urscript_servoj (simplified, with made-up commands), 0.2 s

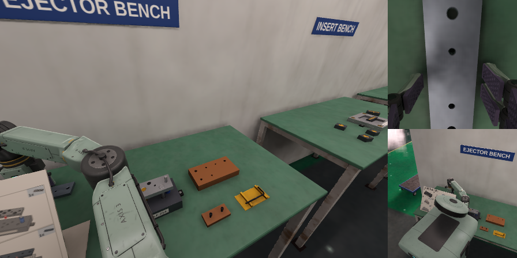R joints -12 100 -89 53 -82 97 -29, 742 421 26, 0 0 -100, 100 9 0, 69. Torso joints 591. Base. Camera 243 -25 496, 84 -24 -49, -27 -96 0
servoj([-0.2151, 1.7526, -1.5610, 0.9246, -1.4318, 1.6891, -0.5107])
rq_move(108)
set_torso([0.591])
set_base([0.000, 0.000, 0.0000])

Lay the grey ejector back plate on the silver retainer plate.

servoj([-0.2110, 1.7418, -1.5652, 0.9343, -1.4368, 1.6776, -0.5040])
rq_move(157)
